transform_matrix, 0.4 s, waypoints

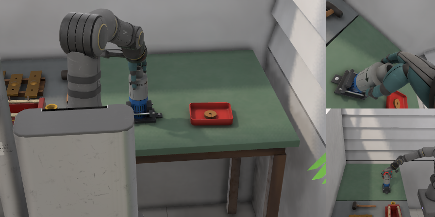R 459 -134 136, -1 1 -100, 94 -33 -1, 61, tips 12 3 105, 20 76 105, 6 76 106. Base. Camera -970 -88 935, 84 -7 -53, -9 -100 -1
matrix: 0.327 0.945 -0.010 0.459 0.945 -0.327 0.008 -0.134 0.004 -0.012 -1.000 0.136; gripper: 0.061; thumb: 0.012 0.003 0.105; index: 0.020 0.076 0.105; middle: 0.006 0.076 0.106
base: 0.000 0.000 0.000

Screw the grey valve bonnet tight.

matrix: -0.355 0.935 -0.002 0.461 0.935 0.355 -0.003 -0.134 -0.002 -0.003 -1.000 0.137
